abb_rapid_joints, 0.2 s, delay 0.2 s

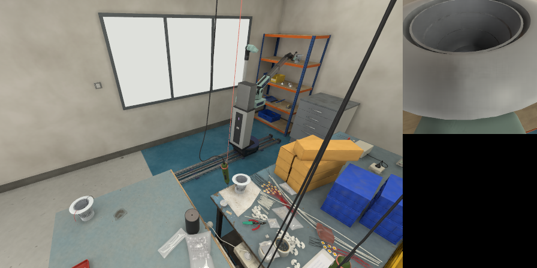R joints -7 112 278 278 -33 -53 -147, 1183 39 649, 85 -33 -41, -36 -93 0, 96. Torso joints 638. Base. Camera -2152 -1503 1174, 52 67 -53, 79 -62 0
MoveAbsJ [-7.0,111.6,278.4,278.4,-32.7,-53.2,-146.9], vmax, fine, tool0;
g_MoveTo 95.7;
Set_torso [637.6];
Set_base [0.0,0.0,0.0];

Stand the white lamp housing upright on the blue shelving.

MoveAbsJ [-9.5,114.7,251.3,251.3,-33.8,-57.1,-146.6], vmax, fine, tool0;
g_MoveTo 96.0;
